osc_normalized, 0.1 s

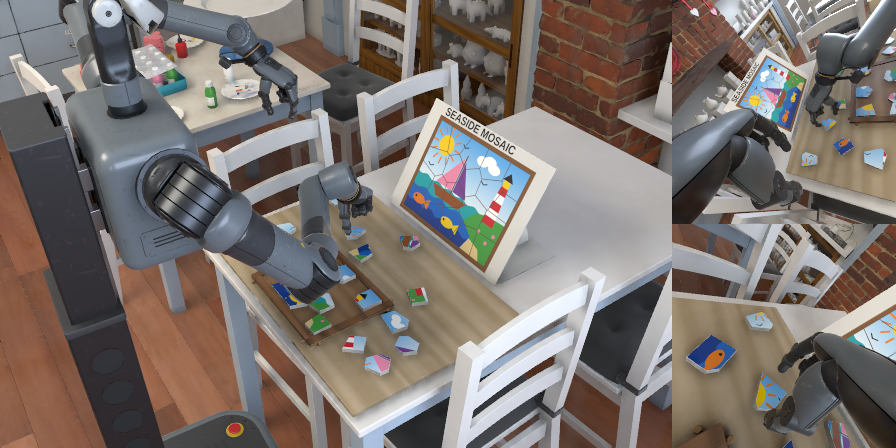R 546 133 787, 0 1 -100, 77 63 1, 33, tips 17 12 124, 27 80 125, 6 43 75, -13 40 66. L 475 353 1017, -1 0 -100, -71 70 0, 26, tips 17 -17 124, 26 -75 125, 6 -43 75, -13 -40 66. Base. Camera -150 -1223 1903, 35 73 -59, 88 -47 -6

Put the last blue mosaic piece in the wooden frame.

[0.003, 0.001, -0.003, -0.004, -0.001, -0.006, 0.31, 0.000, 0.000, 0.000, 0.000, 0.000, 0.000, 0.000, 0.000, 0.000, 0.000, 0.000, 0.000, 0.000, 0.000, 0.000, 0.000, 0.000, 0.000, 0.46, 0.000, 0.000, 0.000, 0.000, 0.000, 0.000, 0.000, 0.000, 0.000, 0.000, 0.000, 0.000, 0.000, 0.000, 0.000]
